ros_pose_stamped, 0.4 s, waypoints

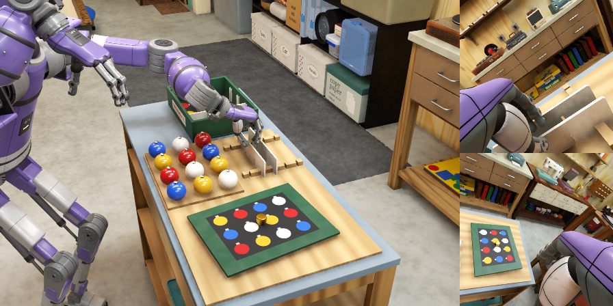R 489 -271 408, 0 0 -100, 100 0 0, 96, tips 15 -12 123, 21 106 124, 4 106 125, -13 107 122. L 695 163 77, 16 12 -98, -78 -59 -20, 15, tips 15 -32 125, 24 -62 126, 6 -62 126, -10 -40 66. Base. Camera 1016 -1058 825, -26 81 -53, 96 29 -2
right_pose: {position: {x: 0.4893, y: -0.2713, z: 0.4077}, orientation: {x: -0.707, y: -0.707, z: -0.001, w: 0.000}}
right_gripper: {position: 0.0960}
right_thumb: {thumb_x: 0.0150, thumb_y: -0.0120, thumb_z: 0.1231}
right_index: {index_x: 0.0211, index_y: 0.1056, index_z: 0.1242}
right_middle: {middle_x: 0.0040, middle_y: 0.1063, middle_z: 0.1253}
right_ring: {ring_x: -0.0125, ring_y: 0.1067, ring_z: 0.1216}
left_pose: {position: {x: 0.6953, y: 0.1629, z: 0.0769}, orientation: {x: -0.891, y: 0.442, z: -0.045, w: 0.089}}
left_gripper: {position: 0.0154}
left_thumb: {thumb_x: 0.0151, thumb_y: -0.0317, thumb_z: 0.1248}
left_index: {index_x: 0.0239, index_y: -0.0619, index_z: 0.1260}
left_middle: {middle_x: 0.0063, middle_y: -0.0623, middle_z: 0.1256}
left_ring: {ring_x: -0.0099, ring_y: -0.0404, ring_z: 0.0660}
base: {forward: 0.0000, left: 0.0000, turn_left: 0.000}

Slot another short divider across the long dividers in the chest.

right_pose: {position: {x: 0.4893, y: -0.2709, z: 0.4081}, orientation: {x: -0.707, y: -0.707, z: 0.000, w: 0.000}}
left_pose: {position: {x: 0.6956, y: 0.1625, z: 0.0518}, orientation: {x: -0.890, y: 0.446, z: -0.043, w: 0.090}}
left_gripper: {position: 0.0161}
left_thumb: {thumb_x: 0.0152, thumb_y: -0.0315, thumb_z: 0.1248}
left_index: {index_x: 0.0239, index_y: -0.0620, index_z: 0.1260}
left_middle: {middle_x: 0.0063, middle_y: -0.0626, middle_z: 0.1256}
left_ring: {ring_x: -0.0099, ring_y: -0.0405, ring_z: 0.0655}
base: {forward: -0.0003, left: 0.0002, turn_left: 0.000}
